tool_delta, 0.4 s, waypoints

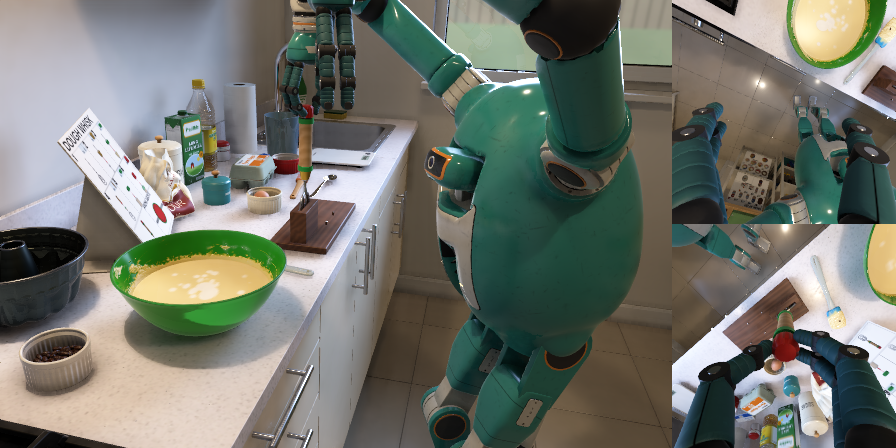R -54 199 1128, -1 100 0, -75 0 -67, 21, tips 0 -19 145, 12 18 146, -12 19 146. L -7 98 706, 0 100 -1, -15 1 99, 126, tips 0 75 145, 12 -74 147, -12 -74 147. Base. Camera 497, 1 37 93, 100 -2 0

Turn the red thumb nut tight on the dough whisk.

R501500500499500605485t500511495i500492498m500491497 L499500499500500500500 B500500500
